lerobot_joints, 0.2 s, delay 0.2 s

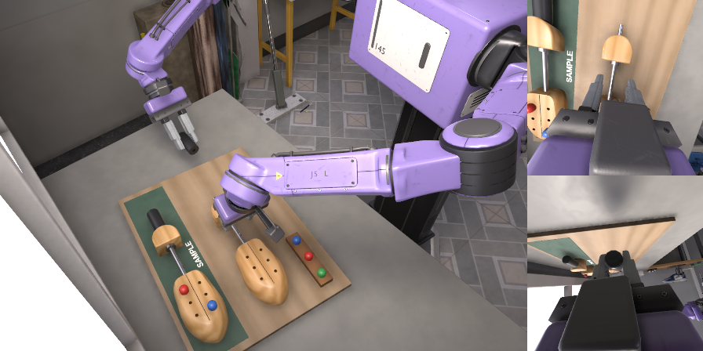R joints 98 42 60 69 -9 -76 109, 588 -190 90, -8 65 -75, -99 -12 0, 28. L joints 100 24 64 74 -39 -70 -33, 591 67 82, 0 -34 -94, -100 0 0, 42. Torso joints 721. Base. Camera 787 528 792, -32 -57 -76, -86 52 -2
{"right_j1.pos": 98.2, "right_j2.pos": 42.2, "right_j3.pos": 60.1, "right_j4.pos": 69.2, "right_j5.pos": -9.0, "right_j6.pos": -76.3, "right_j7.pos": 109.1, "right_grip.pos": 29, "left_j1.pos": 100.3, "left_j2.pos": 24.5, "left_j3.pos": 63.8, "left_j4.pos": 73.6, "left_j5.pos": -38.6, "left_j6.pos": -69.5, "left_j7.pos": -33.5, "left_grip.pos": 45, "t1.pos": 721.3, "forward.pos": 0.0, "left.pos": 0.0, "turn_left.pos": 0.0}

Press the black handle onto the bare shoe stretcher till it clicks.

{"right_j1.pos": 91.1, "right_j2.pos": 36.1, "right_j3.pos": 61.3, "right_j4.pos": 70.5, "right_j5.pos": -11.5, "right_j6.pos": -58.1, "right_j7.pos": 107.2, "right_grip.pos": 0, "left_j1.pos": 100.4, "left_j2.pos": 24.5, "left_j3.pos": 63.7, "left_j4.pos": 73.7, "left_j5.pos": -38.7, "left_j6.pos": -69.4, "left_j7.pos": -33.4, "left_grip.pos": 45, "t1.pos": 721.8, "forward.pos": -0.2, "left.pos": 0.0, "turn_left.pos": 0.0}
